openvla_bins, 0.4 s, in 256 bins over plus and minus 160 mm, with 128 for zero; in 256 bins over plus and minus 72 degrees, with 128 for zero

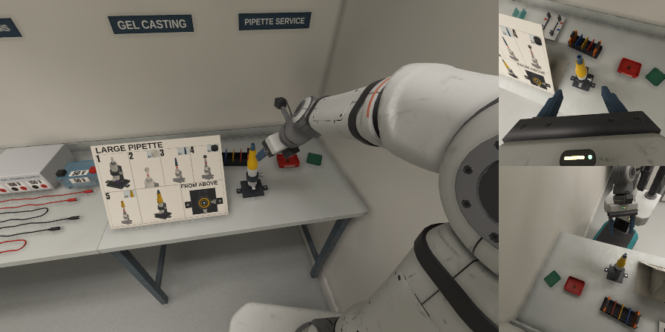R 65 -43 644, -32 27 91, 83 -37 40, 75. Camera 670, 0 -74 -67

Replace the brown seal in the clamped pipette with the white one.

134 126 112 128 128 128 173
